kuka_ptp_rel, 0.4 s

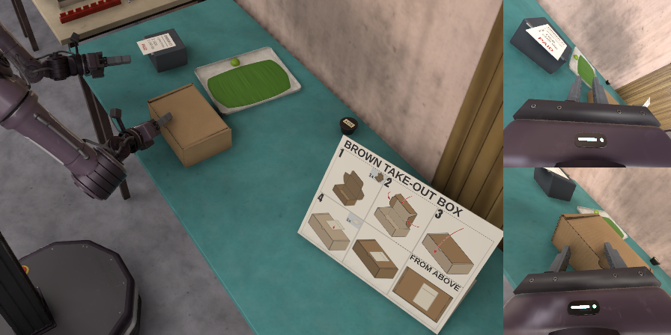R joints 30 29 -104 77 51 -13 -165, 481 -20 68, 85 45 -27, 52 -61 60, 64. L joints 19 50 -89 82 59 1 -74, 502 229 119, 96 -28 -10, -12 -67 73, 20. Torso joints 931. Base. Camera 56 -1154 1254, 36 54 -77, 83 -55 0

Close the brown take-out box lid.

R: GRIP(64.2)
L: PTP_REL {A1 -3.12, A2 -1.17, A3 5.03, A4 -5.63, A5 -0.56, A6 1.85, A7 18.36}
